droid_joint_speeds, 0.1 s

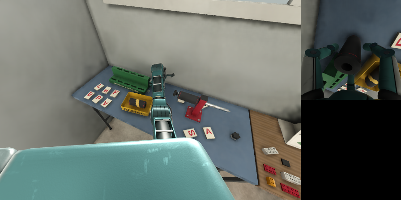R joints -87 56 56 -16 -68 -151, 136 654 87, -4 15 -99, -50 -86 -11, 71, tips 0 -44 153, 38 22 153, -38 22 153. Torso joints 565. Base. Head 86 52. Camera 35 75 653, 4 61 -79, 100 -7 0

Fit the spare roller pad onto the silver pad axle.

[0.00, 0.00, 0.01, 0.00, -0.01, 0.00, 0.66, 0.000, 0.034, 0.000, -0.033, -0.022, 0.000, 0.033, -0.022, 0.000, 0.000, 0.000, 0.000, 0.00, 0.00, 0.00]
